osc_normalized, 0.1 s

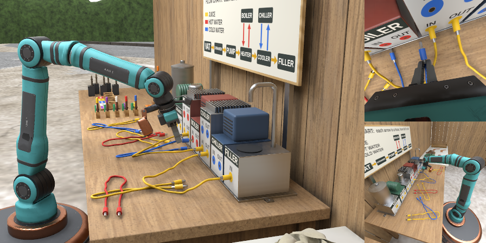R 609 -406 87, 30 -4 -95, -15 -99 -1, 8. Base. Camera 144 -1854 536, 31 92 -24, 95 -32 -1

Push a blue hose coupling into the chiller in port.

[-0.033, -0.137, 0.001, 0.000, -0.003, 0.016, 1.00, 0.000, 0.000, 0.000]
